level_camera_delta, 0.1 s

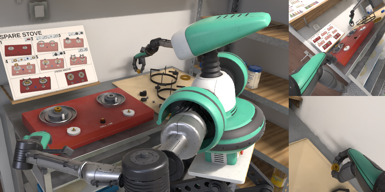R 1 662 1695, -1 100 1, -78 -1 63, 22, tips 15 28 124, 24 64 126, 6 66 125, -10 42 56, -22 42 51. L -284 608 762, -6 92 39, 13 39 -91, 90, tips 15 6 125, 21 -99 126, 4 -99 125, -12 -100 122, -28 -99 104. Base. Camera 729, 2 44 90, 100 -5 0

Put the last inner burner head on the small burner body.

R490478469500498500485t501516495i498491497m500492497r500501499l501499501 L500500500t500500500i500500500m500500500r500500500l500499500
